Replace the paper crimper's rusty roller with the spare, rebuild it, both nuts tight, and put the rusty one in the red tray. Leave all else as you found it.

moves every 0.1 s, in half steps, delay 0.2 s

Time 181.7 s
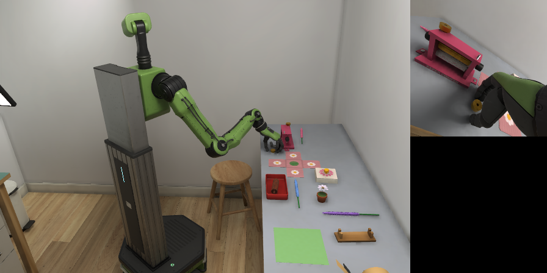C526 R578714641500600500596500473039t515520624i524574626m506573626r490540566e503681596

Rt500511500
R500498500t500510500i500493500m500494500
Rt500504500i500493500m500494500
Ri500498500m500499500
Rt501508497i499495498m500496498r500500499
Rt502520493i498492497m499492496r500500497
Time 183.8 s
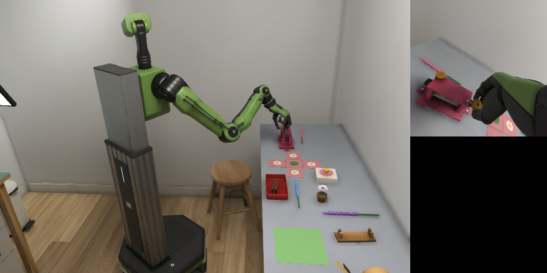C526 R593685652499600500597501477018t514531624i524564625m506564625r490543556e520670614

hold
hold
R498500501500500500500
hold
hold
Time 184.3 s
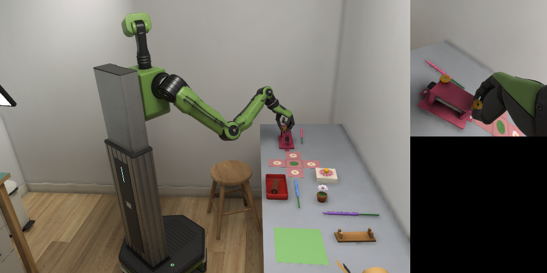C526 R595688653500600500598500480018t514531624i524564625m506564625r490543556e519670614

R499502502
R497506503
R497510503500498500500
R499510502
R500506500
R500504500
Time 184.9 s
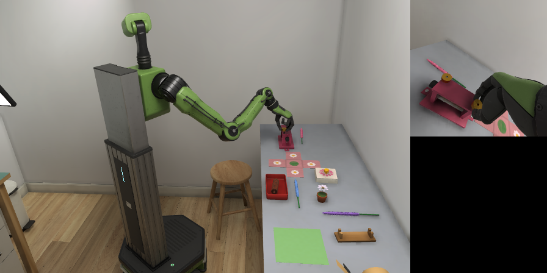C526 R595689654500600500598500481018t514531624i524564625m506564625r490543556e519671614

hold
Rt502519493i498488496m500491496
hold
R500496500
R500488500t503523492i498488496m500490496
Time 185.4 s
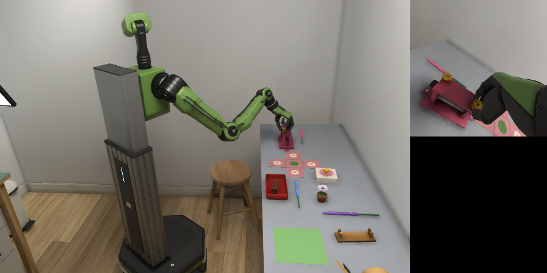C526 R595689654500600500598500481018t514531624i524564625m506564624r490543556e519671614

R500486500t503525491i498487496
hold
hold
Rt503523492m499490496
Rt503521493i497488496m499491496
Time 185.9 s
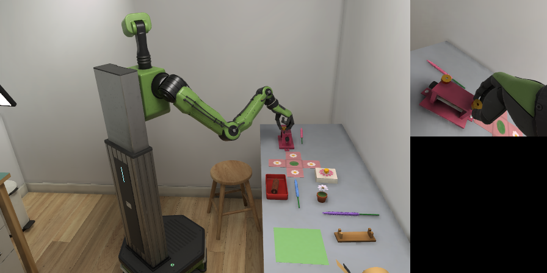C526 R595688654500600500598500480017t514532624i524564625m507564625r490543556e519670614

Rt502519493i498489496
Rt502518494i498490497m500492497
Rt502517494m500493497
R500500500t502519494i498489497m500492497
R502504499500502500500
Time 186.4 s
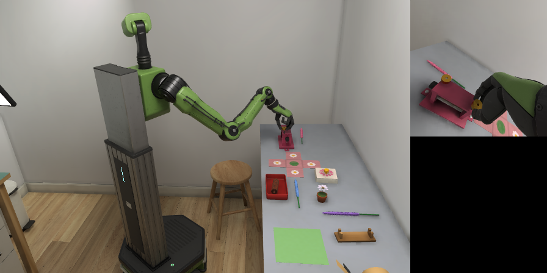C526 R595688654500600500598500480018t515531624i524564625m506564625r490543556e519670614

R502508499t502520493i498488496
R502512499
R500512500500500500500t502519494i498489497
hold
hold
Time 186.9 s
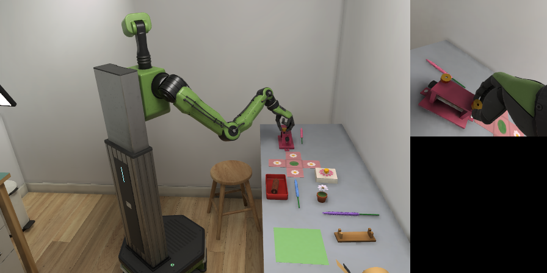C526 R595690653500600500598500480018t514531624i524564625m506564625r490543556e519671614

Rt502518494
Rt502516494i498490496m500493497
R498502501t502515495
R498506501502502499500i499491497m500494498
R498510501504504499500t503521493i498488496m499491496
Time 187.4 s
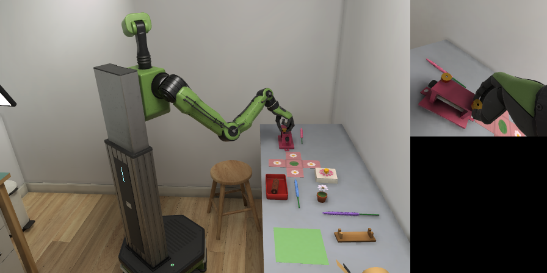C526 R595690653500600500598500480018t514531624i524564625m506564625r490543556e519671614

R498508499510514497500t503524491i498486496m499489496
R497506497517526495500t503525490m499489495
R496502495524536491500i498485495
R496500495528536488500t503523491
R497500497519524493500
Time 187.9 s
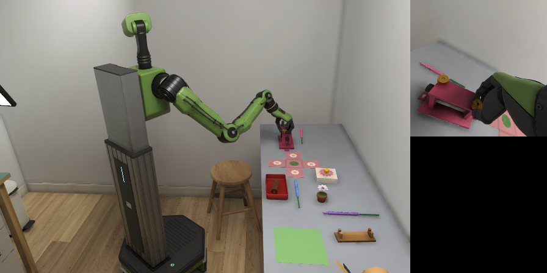C526 R595692653505599512593500464017t515532623i524565625m505564624r490543556e517672611

Rt503522492i497486495m500490497
Rt502521492m501491497
Rt502520493i497487495m501492497
Rt502519494i498487496
Rt502518494m500493498
Rt501514495i499491497m500495498
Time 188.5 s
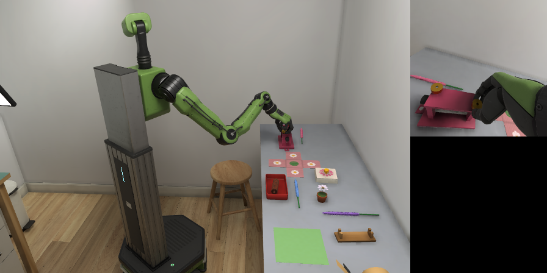C526 R595692653509598519589500454018t515532624i524565625m506564624r490543556e516673609

R499498502502500499500t500505499i499497499m500498500
R497498505t500499500i499501500m500501500
R493498504t500498500i499502500m500502500
R488498503t500497500i500503500m500503500
R485498500496494501500t500496500i500503500m500503500
R482498495491490505500
R480498489485488506500i499499499
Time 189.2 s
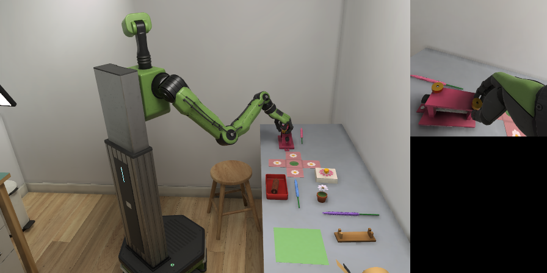C526 R594692653509598519589500455028t515528624i525572626m506570625r490543556e516674609

R479498483484488509500i498495499m500499499
R475498478484490509500i498492498m500498499
R481498478485492506500i498489498m500498500
R526498488487486504500i499489498
R573500502487480504500t500498500i500496500r500499502
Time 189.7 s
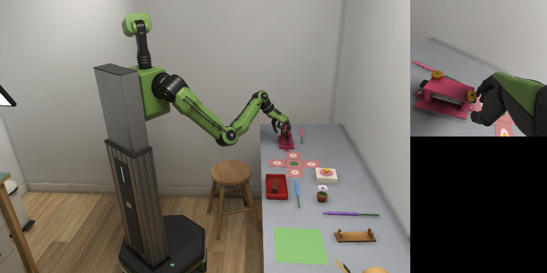C526 R589691649503600506593500463028t515526624i523571625m506568624r490543556e515674607

R568500518491478505500i501501501m500501501r500499505
R534500530496482501500i501503501m500502501r500499506
R512498536501482498500t503501500r500499506
R516498539501484498500t508504501
R525500535502488499500t511507501
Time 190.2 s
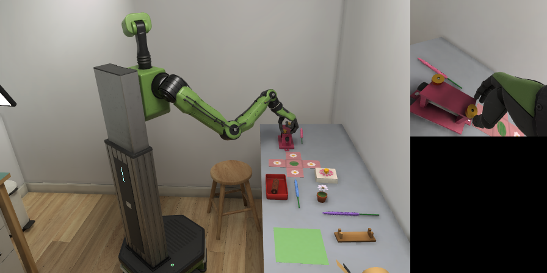C526 R599691652499600500598500480036t506518624i524569625m506569625r490541562e520669615

R524500526502492499500t512513500
R479500523499490498500t507515498
R429500523499490498500t501506499
R430498502500500500500t497499500r500499501
R462498476500512500500t496496500r500499502
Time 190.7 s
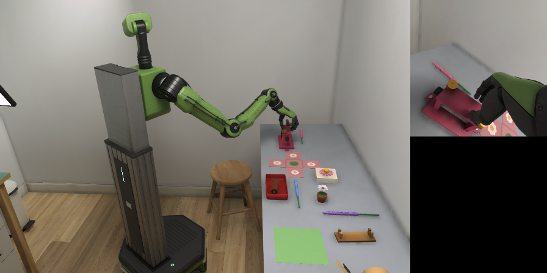C526 R596692660500600500599500490027t519528624i524570625m506569625r490541564e518671618

R483502457500520500500
R483504442499524502500m498492498r500500501
R471502444499524502500t499499500m497486497
R472502454499522502500i497492499m498486496
R519502480i496485498m500497499
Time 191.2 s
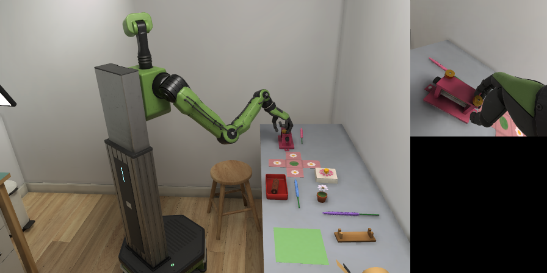C526 R590691651501600501597499476038t516524624i527582626m506571625r490540566e516673610

R573498502500500500500i498490499m501502501
R570500519498490501500i500499500
R535502527498484501500m500502501
R514498533500484500500i501502500
R515498537501484498500t507505500
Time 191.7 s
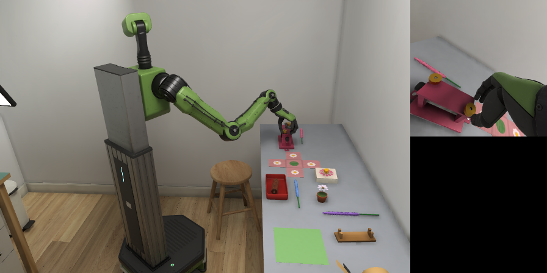C526 R599692651499600500597501477035t509519624i523568625m507569625r490540566e520669614

R525500535501486498500t510508500i500501500
R522502525501490498500t510513500
R479502521500492500500t505514499
R431500522500490500500t500505500
R432498501500500500500t497499500
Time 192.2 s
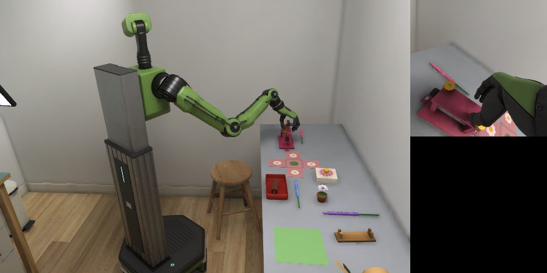C526 R601692659500600500599500488029t518526624i523570625m506570625r490540566e521669619

R462498476500512500500t497497500
R483502457501520502500t498497500
R484504444499524502500m498492498
R471502444499524502500m497486497
R463502452499522502500m499486496
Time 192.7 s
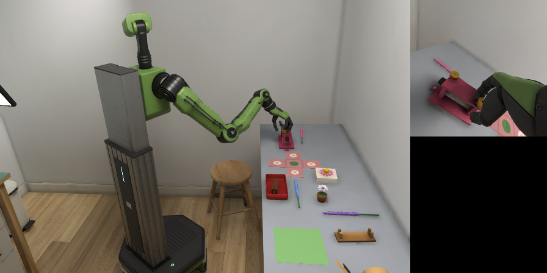C526 R592691654501600501598499480039t516524624i526577626m507580627r490540566e517673612

R472500475i497485499m500496499
Ri499490499m500502501
R502502499i500498500m500503501
Ri501501500
hold
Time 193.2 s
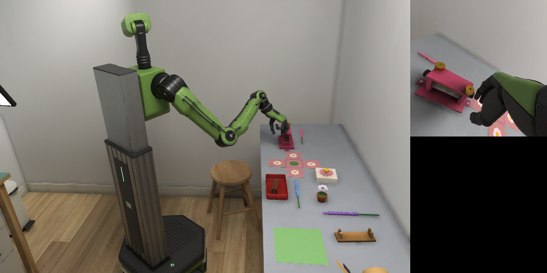C526 R587692648500600500595500470029t515524624i523567625m506569625r490540566e515674607

Ri500502500
R526500503i500501500
R570500505500496500500
R581500512500492500500
R548500523500488500500
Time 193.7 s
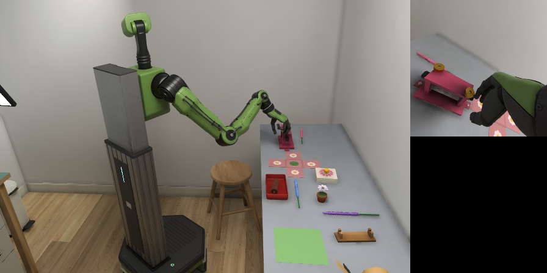C526 R593692648500600500596500471031t515524624i524570625m506570625r490540566e518672609

R518500532500484500500
R513498538501482498500
R521500536501486498500t508506500
R529500527501490498500t510511499
R504500522499490498500t507515499
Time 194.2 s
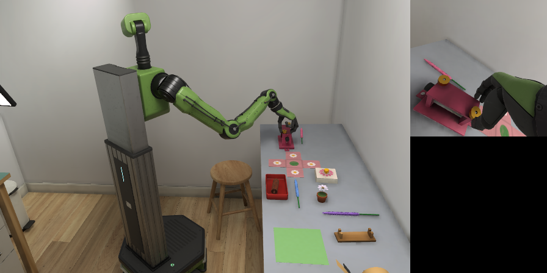C526 R600692655499600500599501484041t512513625i524570625m506570625r490540566e521668617

R449500525500488500500t502511498
R423500514500494500500t499501500
R447498488500506500500t497497500
R477500465500516500500t497496501
R485504448499524502500
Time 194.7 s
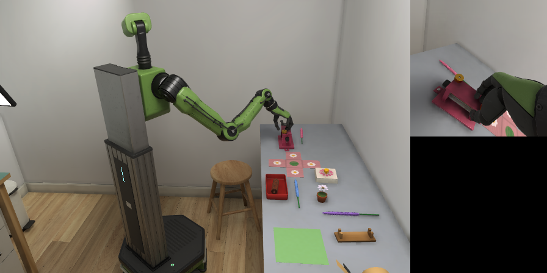C526 R592691659501600501599499489031t517526624i524570625m507575626r490540566e517673616

R475504443499524502500m498489498
R465502450499522502500m499486497
R492502467499516502500i496487499
R551500489500506500500i497484498m500500501
R578500511500496500500i499495499m500503501
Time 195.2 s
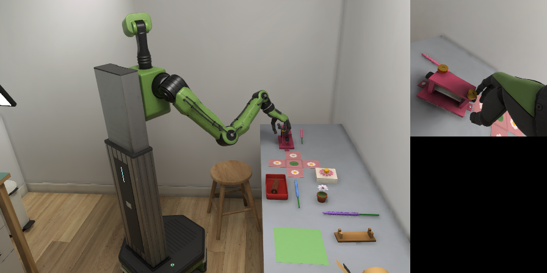C526 R589692648500600500596500472031t515524625i524573626m506567624r490540566e516674608

R553502524500488500500i500501500
R520500532500484500500
R512498536499482498500i501502501
R521500536501484498500t509506500
R529500529502490499500t510511499
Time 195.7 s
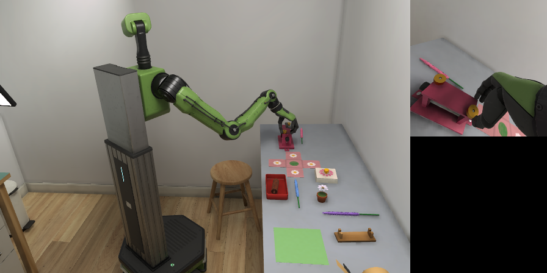C526 R599692653499600500598501481039t508516625i523570625m506570625r490540566e520669616

R504500522500492500500t508515499
R451500525500488500500t503511498
R425500513499494498500t499501500
R446498486500506500500t497497500
R475500465500516500500
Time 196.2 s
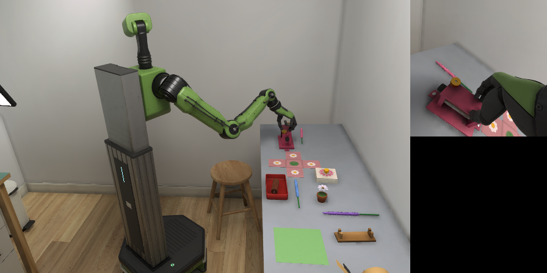C526 R594692660500600500600500490027t519528624i524570626m506570625r490540566e517672617

R484504451499522502500m499495499
R476504445499524502500m498489498
R467502449499524502500t499499500m498485497
R492502467499516502500i496487498m499490497
R551500489i497483498m500499500
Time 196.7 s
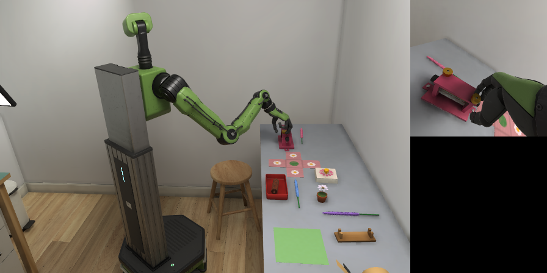C526 R589692650500600501597500474037t516524624i526582627m506569625r490540566e516674608

R578500509500496500500i499494499m500503501
R553502524500488500500i500501500
R520500532500484500500
R512496536499482498500t505504500
R521498536501484498500t508507500
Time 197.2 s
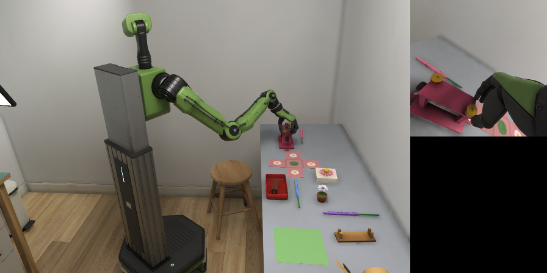C526 R599692651499600500597501478036t508518624i523569625m506570625r490540566e520669614

R529500527501490498500t510511500
R514500519494484500500t508515499
R477500513482466501500t503511499
R456498506473454500500t499501500
R462500492468452497500t497497500
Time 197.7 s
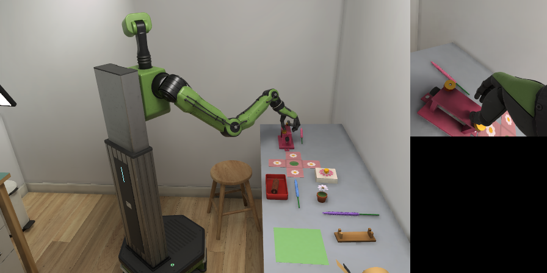C526 R601692658500600495600500496027t518527624i523570625m506570625r490540566e521668619

R480502483468458497500
R491504484474464497500t498497500
R495502489482476497500
R497500497491488498500
hold
